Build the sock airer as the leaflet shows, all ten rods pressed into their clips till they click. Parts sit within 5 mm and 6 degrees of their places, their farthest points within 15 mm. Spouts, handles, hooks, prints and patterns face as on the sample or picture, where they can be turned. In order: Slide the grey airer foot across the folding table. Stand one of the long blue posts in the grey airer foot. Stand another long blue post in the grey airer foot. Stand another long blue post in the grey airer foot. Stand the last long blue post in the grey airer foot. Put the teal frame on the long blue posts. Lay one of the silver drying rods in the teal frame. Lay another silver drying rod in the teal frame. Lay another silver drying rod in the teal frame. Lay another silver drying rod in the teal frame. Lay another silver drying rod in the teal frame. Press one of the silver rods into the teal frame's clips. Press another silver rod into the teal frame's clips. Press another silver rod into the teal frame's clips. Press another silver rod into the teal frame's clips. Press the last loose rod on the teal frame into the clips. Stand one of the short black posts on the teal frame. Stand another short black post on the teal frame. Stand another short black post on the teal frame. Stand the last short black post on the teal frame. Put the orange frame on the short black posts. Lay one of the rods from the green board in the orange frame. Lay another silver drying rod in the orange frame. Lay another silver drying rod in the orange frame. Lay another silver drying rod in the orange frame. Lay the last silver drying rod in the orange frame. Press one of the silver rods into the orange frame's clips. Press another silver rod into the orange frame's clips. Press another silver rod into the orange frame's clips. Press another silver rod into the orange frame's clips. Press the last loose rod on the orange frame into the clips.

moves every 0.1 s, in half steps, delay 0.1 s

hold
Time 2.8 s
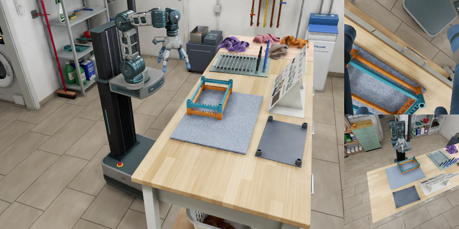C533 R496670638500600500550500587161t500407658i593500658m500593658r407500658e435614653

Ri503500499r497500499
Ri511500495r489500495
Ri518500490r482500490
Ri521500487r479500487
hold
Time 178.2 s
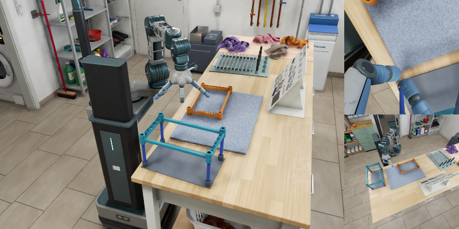C533 R508685569500600499505499400004t500487655i623500639m500509654r377500639e474614636

R515516615502476501500t500497502i501500499r499500499
R518518614502476501500
R521518613502476501500r500500501
R521518613502476501500r499500500
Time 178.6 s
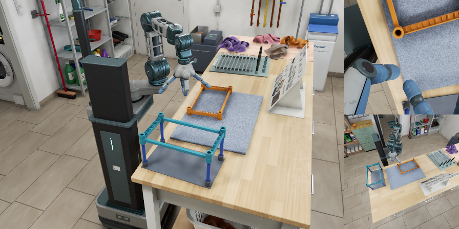C533 R512689593500600499522499402014t500483657i624500638m500516657r376500638e467615652

R521520613502478501500
R521520613502478501500
R521520613503476499500
R522520611503476499500
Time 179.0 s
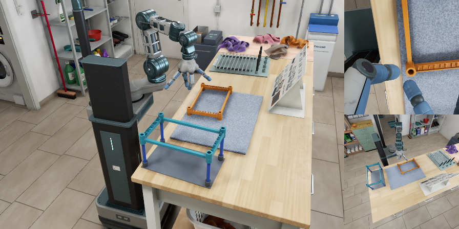C533 R517693617500600499538499408014t500483657i624500638m500516657r375500637e460615661

R522518611501478498500
R521518613500478500500
R521518613500476500500
R522520611503476499500
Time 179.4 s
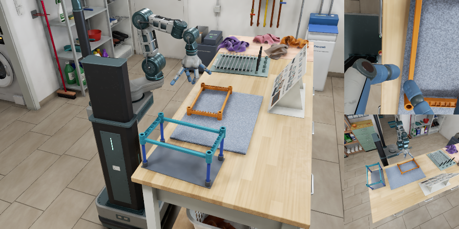C533 R522697640499600499553499415014t500483657i624500638m500516657r375500637e456615664

R522520611503476499500
R522520611503476499500
R522520614501476498500
R523518612501478498500
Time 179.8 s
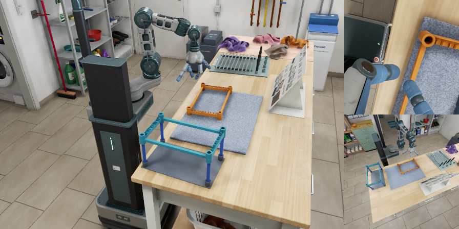C533 R528702664499600499567500426014t500483657i624500638m500516657r375500637e460614667

R522518611501478498500
R522520611503476499500
R523520612503476499500
R523520612502476501500
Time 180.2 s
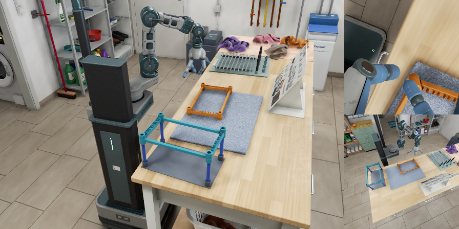C533 R533706688500600499579500438014t500483657i624500638m500516657r375500637e469615673

R522520614501476498500
R523520612501476498500
R523518612503476499500
R523518612503478499500
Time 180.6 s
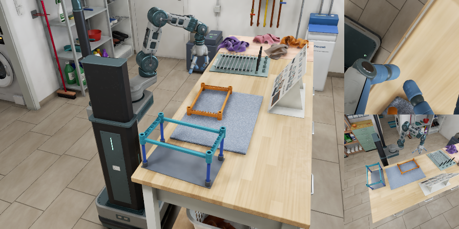C533 R538710712500600499588500453014t500483657i624500638m500516657r375500637e479620684

R523520612501478498500
R523520610501476498500
R524518603503478499500
R520514585503482499500
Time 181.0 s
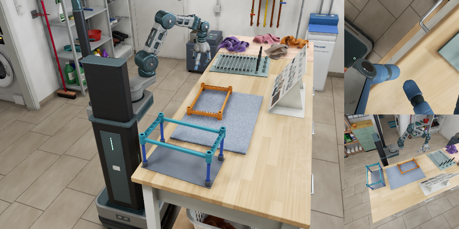C533 R543714735500600499595500468014t500483657i624500638m500516657r375500637e488629697

R516512564503486499500
R511506534
hold
R503498499
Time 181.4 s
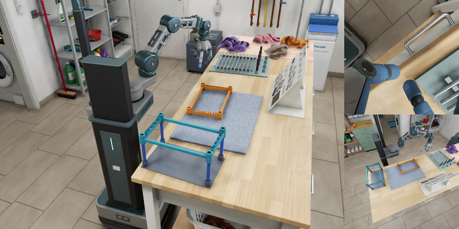C533 R546716747500600500597500476014t500483657i624500638m500516657r375500637e492635702

hold
hold
R501500498 B503500500
B514500497
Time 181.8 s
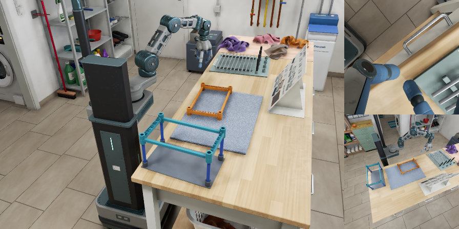C533 R546716747500600500597500476014t500483657i624500638m500516657r375500637e492634702

B529500493
B542500489
B551499487
B555499486
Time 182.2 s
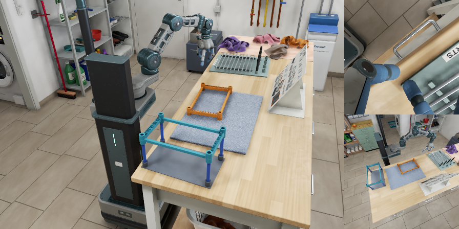C533 R553716757500600500596500474014t500483657i624500638m500516657r375500637e500634716

B553499487
B546500490
B534500493
B519500496
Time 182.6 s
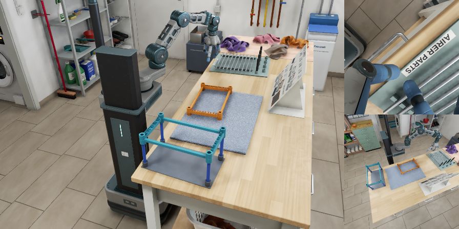C533 R565716774500600500595500470014t500483657i624500638m500516657r375500637e509634732

hold
hold
hold
hold
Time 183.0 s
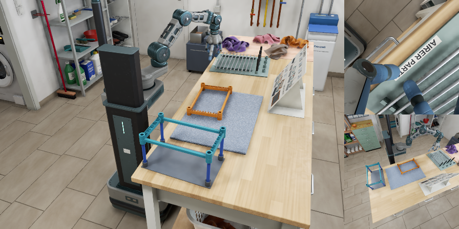C533 R567716775500600500595500470014t500483657i624500638m500516657r375500637e510634733

R524506507 B500500500
R545510510
R555516513
R550520513
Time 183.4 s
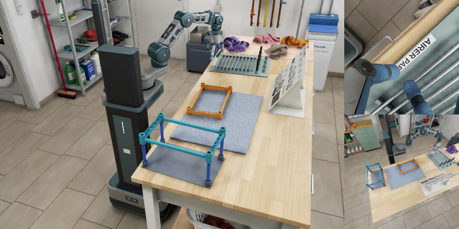C533 R573718776500600500595500470014t500483657i624500638m500516657r375500637e516641735

R532522509
R514526503
R504524500
R500524500
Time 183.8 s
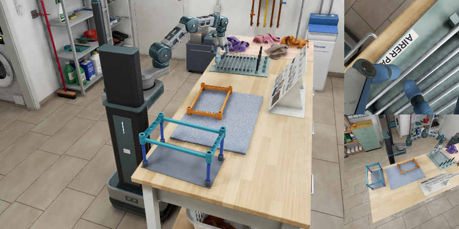C533 R578722778500600500595500470014t500483657i624500638m500517657r375500637e521647736

R500522500
R500518500
R500510500
hold
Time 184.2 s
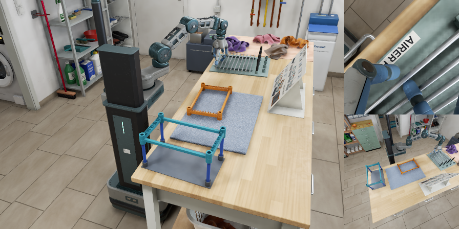C533 R578726778500600500595500470013t500483657i624500638m500515657r375500637e521647737

hold
Rt500505500
hold
Rt500505500
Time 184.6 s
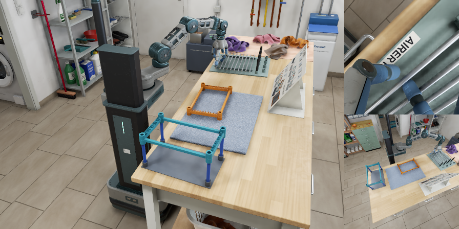C533 R578727778500600500595500470010t500486657i624500638m500515657r375500637e521647737

Rt500505500
Rt500505500
Rm500501501
Rt500512492i497500503m500481489r502500502
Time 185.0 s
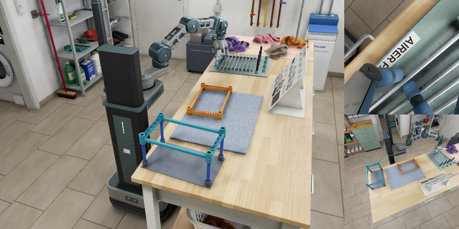C533 R578727778500600500595500470005t500491658i624500638m500515657r375500637e521647737

Rt500524481i493500506m500463472r505500505
R500498500t500532472m500453455r507500506
R500482500t500530474i493500505m500454456r507500506
R498466499t500528477i493500505r507500506
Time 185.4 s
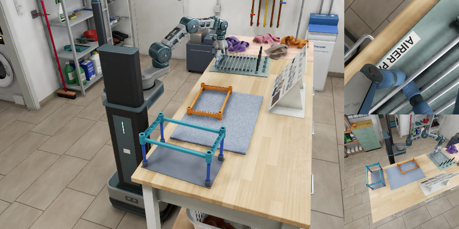C533 R578726778500600500595500470000t500498653i621500641m500512655r378500640e521647736

R497458489500504500500i493500505m500458459r507500505
R494456474500508500500i493500505r507500505
R489460443500514500500i493500505r507500505
R481466416500518500500i493500505r507500505
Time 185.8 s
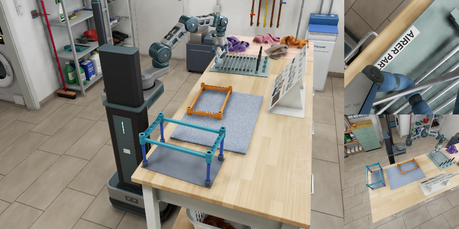C533 R578718774500600500594500466000t500501650i612500648m500511655r387500647e517640732

R476474397500522500500t500493507i514500489m500504502r487500490
R475480391499522502500i516500488
R476482389499522502500t500495506
R477482388499522502500t500507495i502500498m500481490r497500497
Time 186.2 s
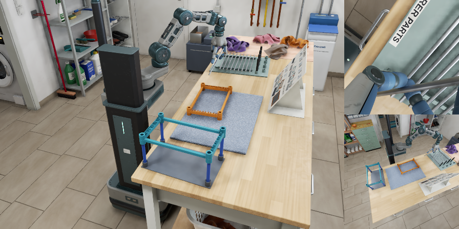C533 R572713753500600501588500452000t500495656i621500641m500514657r379500641e508627720

R477480388497522501500t500523482i496500503m500462472r503500502
R477482388497524501500t500530472i493500506m500454455r507500506
R476482389499524502500t500529474i493500505m500459459r507500505
R477482388499522502500t500500502i505500496m500504505r496500496
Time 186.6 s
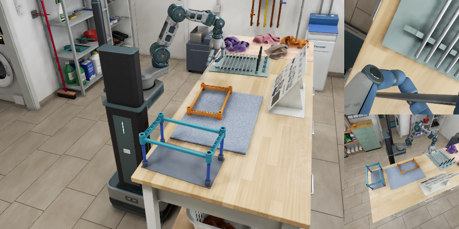C533 R566709729501600501578500438000t500495656i618500643m500505653r382500643e499619709

R477482388499522502500t500507496i505500496m500494497r496500496
R477482388499522502500t500522484i499500500m500474480r501500501
R476482389499522502500t500535470i494500505m500458456
R476482389497522501500i493500505m500458458r506500505
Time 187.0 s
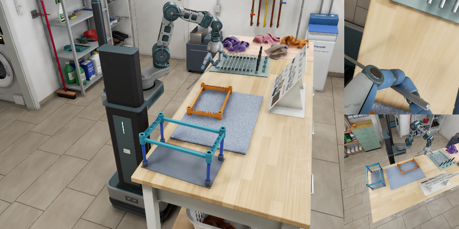C533 R561705706500600501567500426000t500494656i619500642m500506654r381500642e491616701

R477482388497522501500i493500505m500459458r507500505
R477482388499524502500i493500505r507500505
R477482388499524502500i493500505r507500505
R477482390499522502500i493500505r507500505
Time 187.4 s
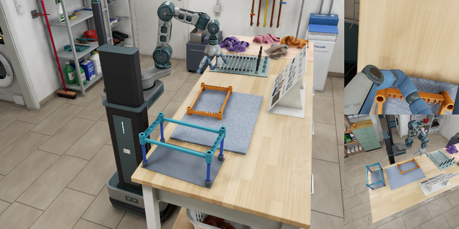C533 R555701682500600501554500416000t500494656i611500649m500505654r389500648e487615695

R477482390499522502500i493500504r507500504
R476482389499522502500t500530476i492500504m500464466r507500504
R477482388500522500500t500524481i492500504m500470474r508500504
R476482389500522500500t500519486i492500504m500477481r508500504
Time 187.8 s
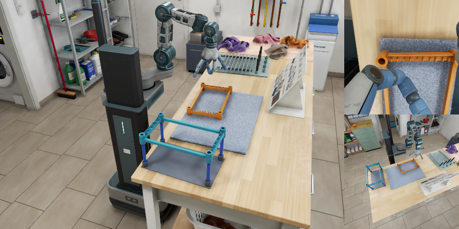C533 R549698659500600501540501408000t500494656i602500654m500505654r397500653e487614689

R476482389497524501500t500513491i492500504m500485489r508500504
R476484389497524501500t500507495i492500503m500494495r508500503
R477484390499522502500t500501499i492500503m500503500r508500503
R477482388500522500500t500499500i499500500m500505501r502500501
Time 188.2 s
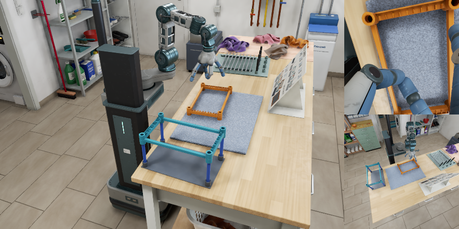C533 R543694636500600500524500403000t500493656i592500658m500507653r406500657e490614681

R477482388500522500500t500499500i509500496r492500496
R477482388498522499500i515500493r486500494
R478482389497524501500t500513492i516500492m500482489r485500492
R477482390499524502500t500526481i509500495m500464471r491500495
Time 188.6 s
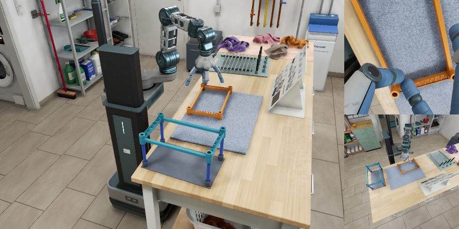C533 R537690612500600500508500400000t500492656i601500654m500511654r399500654e494615667

R476484389500522500500t500528477i498500501m500462464r503500501
R476484389500522500500t500522483i492500504m500469473r508500504
R476482389498522499500t500516488m500477481
R477482390498522499500t500510492i492500504m500484488r508500504
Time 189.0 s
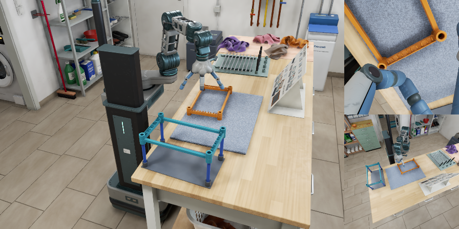C533 R532686589500600501491501400000t500495654i601500654m500507652r399500654e497618650

R476482389498522499500t500505496i492500504m500493494r508500503
R477484388500522500500t500499500i492500503m500502500r508500503
R477484388500522500500t500495503i496500502m500507503r505500502
R476484389500524500500i506500497r494500498
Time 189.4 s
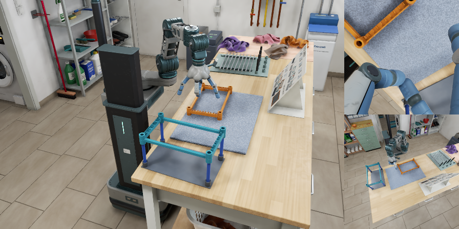C533 R526682566500600501475501403000t500493654i592500658m500509652r408500657e498624629

R476484392498522499500t500504498i513500494m500494497r487500494
R479488400498520499500t500521486i514500493m500472480r486500493
R485502425498516499500t500531475i507500496m500458462r492500496
R491512451498512499500t500527478i496500502m500463465r503500502
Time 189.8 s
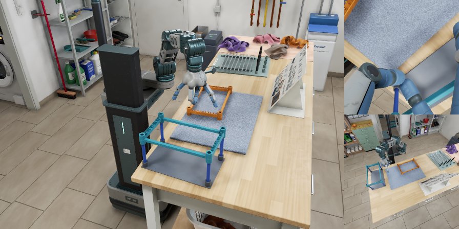C533 R520680544500600501460500408000t500495653i604500653m500507652r396500652e496632608

R497510477t500521484i492500504m500470474r508500504
Rt500516488i492500504m500477481
Rt500511492i492500504m500485488r508500504
R501498503500500500500t500505496i492500503m500493494r508500503
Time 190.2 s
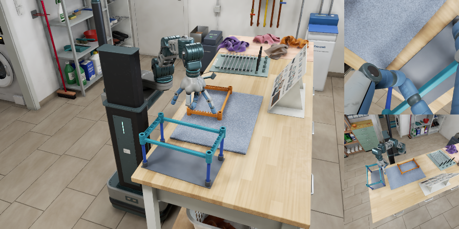C533 R519681539500600500457500410000t500495653i598500656m500507651r402500655e496634606

Rt500499500i492500503m500501500r508500503
R500500500t500494503i495500502m500508504r506500502
Ri506500497r494500498
Rt500504499i514500493m500495498r486500494 B497500500
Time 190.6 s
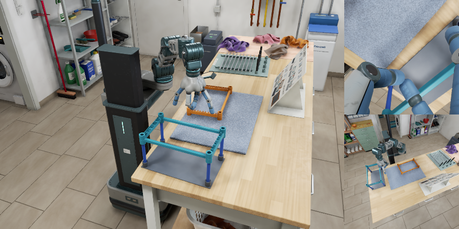C533 R519681540500600500457500410002t500491655i590500659m500512653r410500659e496634606

Rt500521487i516500492m500472481r484500493 B487500501
Rt500532476i509500496m500458462r491500496 B472500503
Rt500527478i497500502m500463465r503500501 B459500504
Rt500521483i492500504m500470474r508500504 B449500505
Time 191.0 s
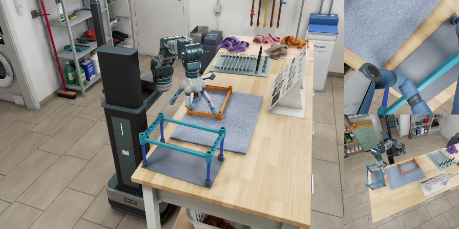C533 R517681533500600500457500410000t500495653i605500652m500507651r395500652e492634596

Rt500516488m500477481r508500504 B443500506
Rt500510492i492500504m500485488r508500504 B441500506
Rt500504497i492500503m500493495r508500503 B444500506
Rt500499500i492500503m500502500r508500503 B450500505
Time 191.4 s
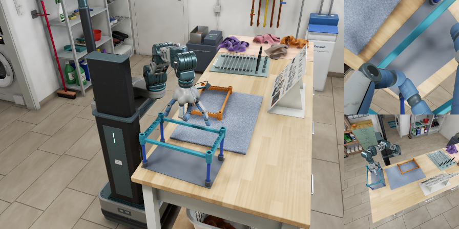C533 R509681510500600500458500409000t500494653i595500657m500507651r405500657e484634573

Rt500495503m500508504r504500501 B459500505
Ri506500497r494500497 B471500503
Rt500504499i515500494m500495498r485500493 B486500502
Rt500520487i516500493m500472481r484500493
